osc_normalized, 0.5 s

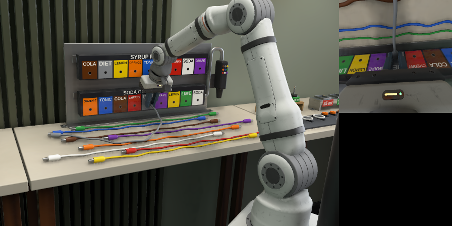R 637 -193 72, 40 -21 -89, 46 89 0, 15. Base. Camera -145 845 421, 53 -80 -28, -82 -57 5

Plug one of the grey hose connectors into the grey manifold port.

[-0.046, 0.029, 0.002, 0.000, 0.000, 0.000, 1.00, 0.000, 0.000, 0.000]
